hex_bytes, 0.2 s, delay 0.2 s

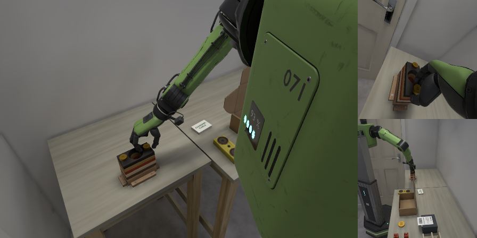R -126 564 555, -4 100 1, -98 -4 -18, 33, tips 15 22 124, 24 70 125, 6 71 125, -10 40 66. Base. Camera 686, -1 62 78, 100 2 0

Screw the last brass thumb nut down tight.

7F68007EE811807801B1D8018128007FA7E88008047E8802800800800800800800
